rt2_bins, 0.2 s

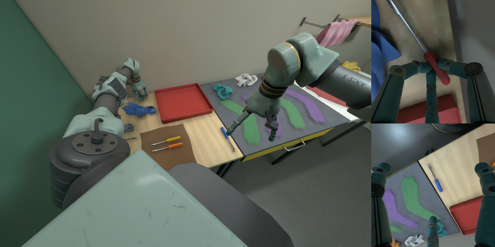R 450 55 231, 0 0 -100, 0 100 0, 142, tips 0 -82 147, 71 41 147, -71 41 147. L 431 754 24, 5 15 -99, 32 93 16, 11, tips 0 18 145, 7 -9 142, -8 -9 143. Base. Camera 86 53 588, 49 41 -77, 64 -77 0

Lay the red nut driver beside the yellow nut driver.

0 128 128 128 128 128 128 0 128 128 128 128 128 128 128 128 128 127 125 144 128 128 128 255 128 128 128 128 128 128 128 128 128 128 128 128
